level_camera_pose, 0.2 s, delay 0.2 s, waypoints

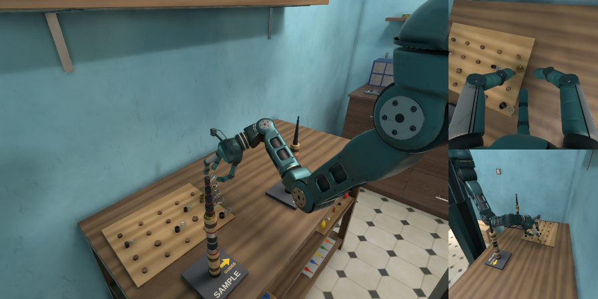R -55 508 738, -56 82 12, 76 44 48, 43, tips 0 -30 153, 26 15 152, -26 15 153. Base. Camera 625, -2 49 87, 100 3 0
R486627435444582512576544548043t500500500i500500500m500500500 B500500500

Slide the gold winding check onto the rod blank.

R479637434455588487579547540043m500501500
